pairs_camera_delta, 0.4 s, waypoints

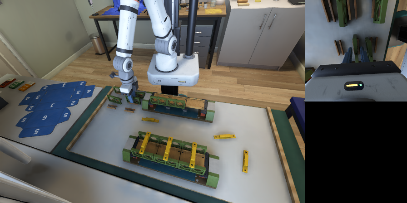R -112 -16 801, 10 69 71, 30 -70 64, 24. Camera 599, -10 -69 -72

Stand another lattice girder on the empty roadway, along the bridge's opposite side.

position x=+0 y=+0 z=+0 grip=-24
